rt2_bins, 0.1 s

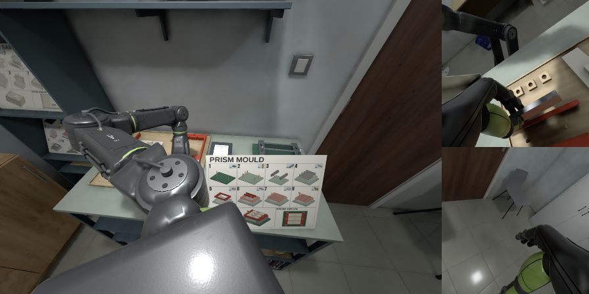R 328 -379 1211, 1 0 -100, 100 1 1, 96, tips 15 -12 123, 21 106 124, 4 106 125, -13 107 122, -28 104 102. L 72 585 907, 8 18 -98, 40 90 20, 5, tips 14 -37 124, 25 -56 126, 6 -57 125, -9 -40 59, -21 -40 53. Base. Head 66 43. Camera 52 76 1434, 30 67 -68, 91 -41 0

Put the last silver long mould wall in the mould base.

0 129 129 128 128 128 128 0 128 128 128 128 128 128 128 128 128 128 128 128 128 128 128 144 136 134 129 127 142 255 128 128 128 128 128 128 128 128 128 128 128 128 128 128 128 128 128 128 128 128
